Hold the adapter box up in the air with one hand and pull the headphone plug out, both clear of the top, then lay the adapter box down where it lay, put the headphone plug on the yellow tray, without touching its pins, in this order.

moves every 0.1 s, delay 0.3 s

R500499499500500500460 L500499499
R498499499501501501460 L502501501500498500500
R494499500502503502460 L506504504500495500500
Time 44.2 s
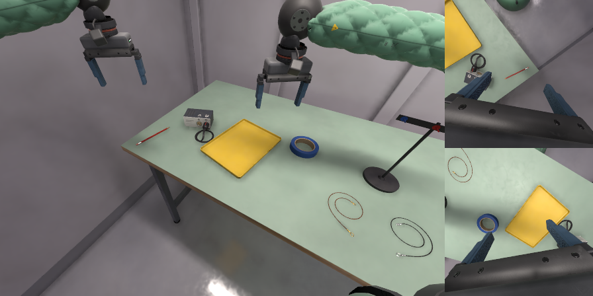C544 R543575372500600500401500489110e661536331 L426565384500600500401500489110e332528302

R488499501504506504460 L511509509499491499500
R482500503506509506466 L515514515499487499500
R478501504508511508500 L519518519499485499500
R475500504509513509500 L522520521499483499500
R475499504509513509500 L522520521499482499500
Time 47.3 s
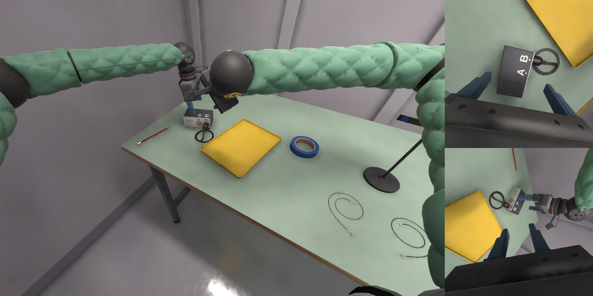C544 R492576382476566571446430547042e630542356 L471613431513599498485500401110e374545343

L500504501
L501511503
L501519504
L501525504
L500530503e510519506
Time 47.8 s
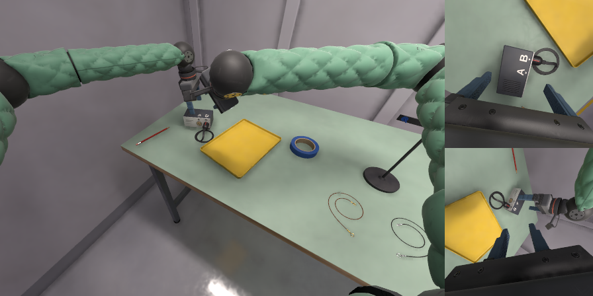C544 R492576382476566571446430547042e630542356 L471615432513599498485500401110e374547344

L500529501e509518506
L500524500e509518505
L499522499e509517505
L499513499
L499508498500500500460
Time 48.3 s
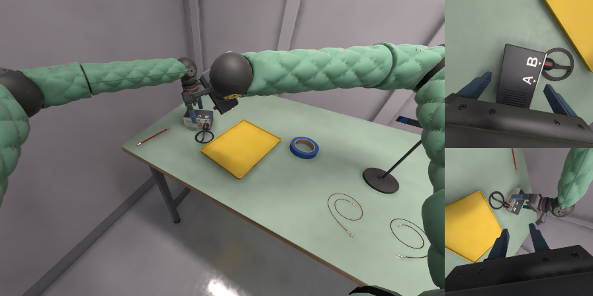C544 R492577382476566571446430547042e630543356 L472630433513599498485500401110e377555345

L500504499500500500460
L500501499500500500460
L500499499500500500460
L499499499500500500460
L499499499500500500490
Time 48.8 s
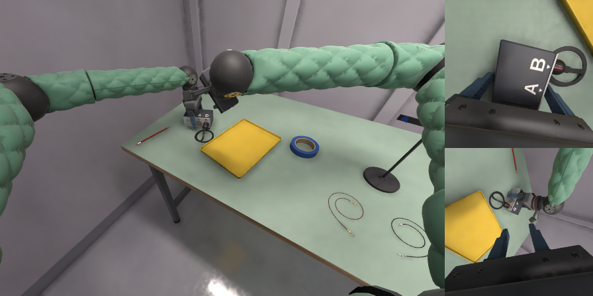C544 R492576382476566571446430547042e630542356 L472636434513599498485500401083e377556345

L499499499500500500490
L499499499500500500490
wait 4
R497499500500501500500 L499491498
R495499501501502500500 L500482497499501499500
R490500503502502501500 L500470495497503496500
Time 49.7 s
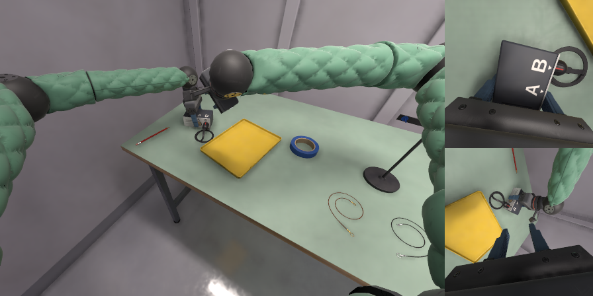C544 R492576382476566571446430547042e630542356 L471636434513599498485500401075e377557345

R487501504502503502500 L500461492494505493500e499497500
R484503507503504503500 L499462490492507491500e501499501
R481504509503505503500 L501465488490508489500e501503501
R481505510503505503500 L500471487489509488500
R482505511503504503500 L500473487489510488500
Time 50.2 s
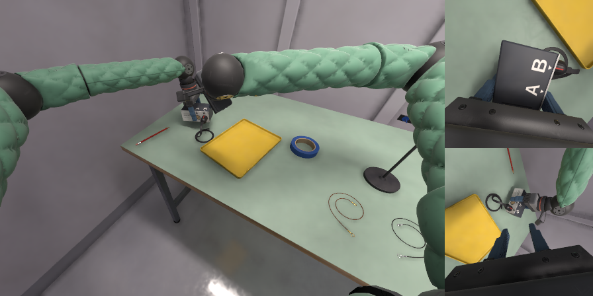C544 R487577385478563575451427547042e623543360 L472622431521597489478494403075e374554343

R484506511503504503500 L500475486489510488500
R485505511503504503500 L500476486489509488500
R487506512503504503500 L500477487489508489500
R489506513503503502500 L500479488490508490500
R492506512502503502500 L500483491492507492500
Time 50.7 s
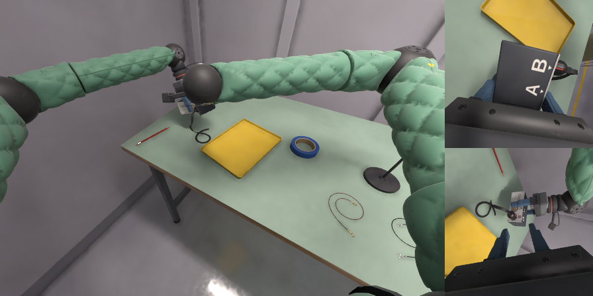C544 R478581391481558579459422547042e612547365 L472610424537586465459482411075e373558342

R494505510502502502500 L500487494495504494500
R496504507 L501492496497502497500
R499502504
R500500501
hold
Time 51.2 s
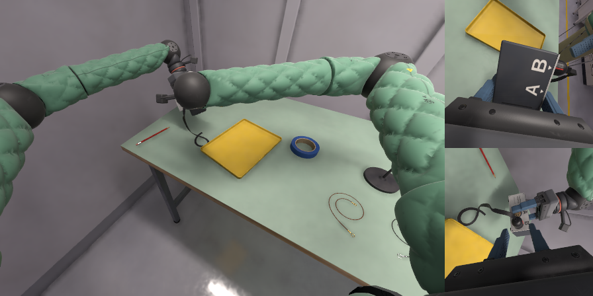C544 R473585398483555582463419546042e607551367 L472603420544576451448477418075e374561342

R500498499500501500500
hold
hold
hold
hold
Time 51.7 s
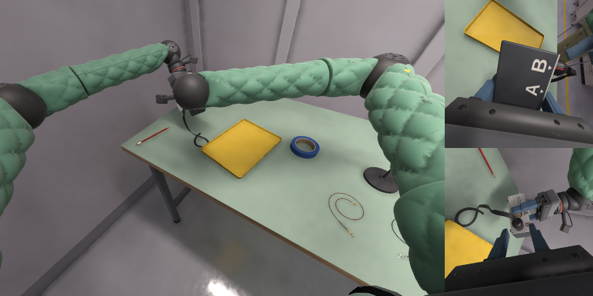C544 R473585398483555582464419546042e607551367 L472603420543576451448477418075e374561343

R502498498 L501496498
L502496498
hold
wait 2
R500501501
R500504504
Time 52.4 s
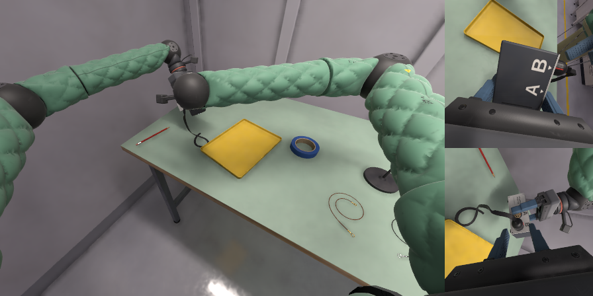C544 R473585398483555582464419546042e607551367 L472603419543576451448477418075e374561343

R499507508
R499508511
R498508511
R499507510
R499505507
R499503505
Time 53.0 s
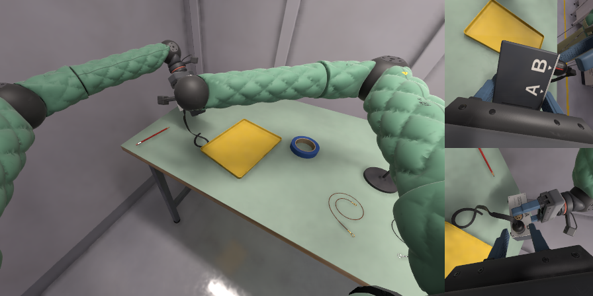C544 R473589403483555582464419546042e607554367 L472603419543576451448477418075e374561343

hold
hold
R501498499501499500460
R501499499501499500460
R500499499500500500460
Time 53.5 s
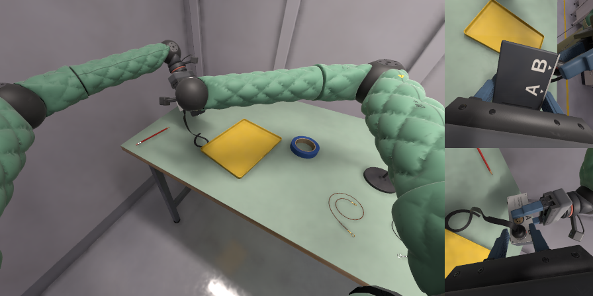C544 R472592406483555582464419546042e607555367 L472603419543576451448477418075e374561343

R500499499500500500472
R500499499500500500500
hold
hold
hold
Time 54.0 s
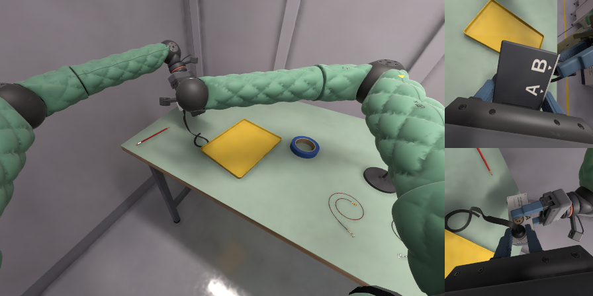C544 R472592406483554582463419545027e607555367 L472603419543576451448477418075e374561343

hold
R499498497
R498497495e497499502
R496496492
R494495489
R492494486
R491494484
R491494483
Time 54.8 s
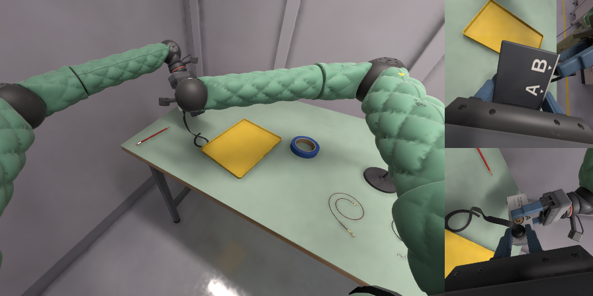C544 R471591405484554583463419546027e605554368 L472603419543575450446477419075e374561343

R492494486
R493495489
R495496491
hold
hold
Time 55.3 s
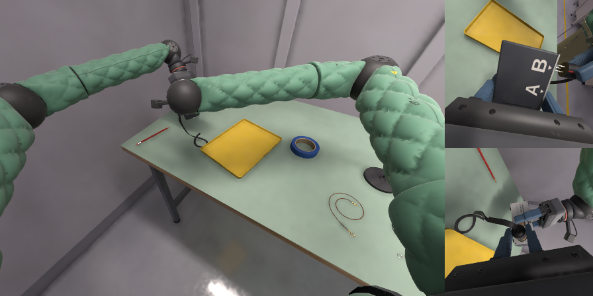C544 R467589398483554582463419546027e600553369 L472603419543576451448477418075e374561343

hold
hold
hold
hold
R499498495499500498500 L500500501502499502500
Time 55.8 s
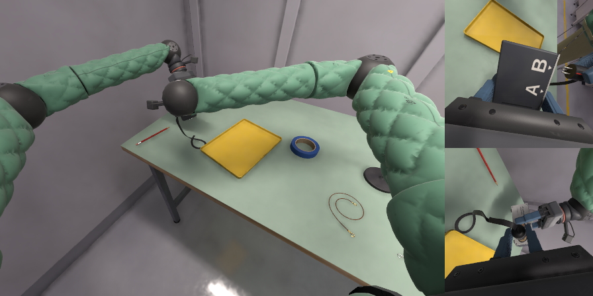C544 R466589397483554582463419546027e600553369 L472603419543576451448477418075e374561343

R499498492498499496500 L500504503504497504500
R500498488497499492500 L501509506506495506500e507497504
R503500486496498489500 L501513509508493508500e506495503
R510504488495498486500 L501515510510492510500e507496504
R519507492495498486500 L501517511510492511500e507498503
R526510496495497486500 L501518511510491511500
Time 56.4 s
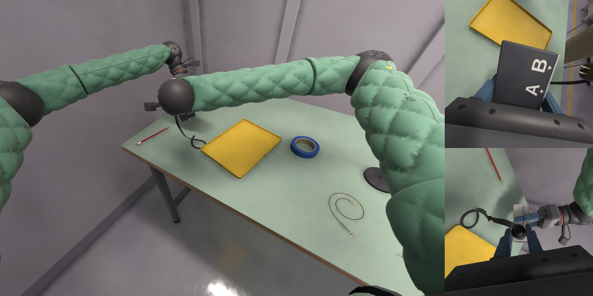C544 R466590393488559580453426548027e596549370 L472608422540583461456480413075e374559342

R532513498494497485500 L501518511511491511500
R534512499494498485500 L501517512511491511500e510494506
R534512500495498485500 L500519511511492511500e512496507
R534513500495498485500 L500522509509492510500e512502507
R534513500495498485500 L500525508508493508500e513506507
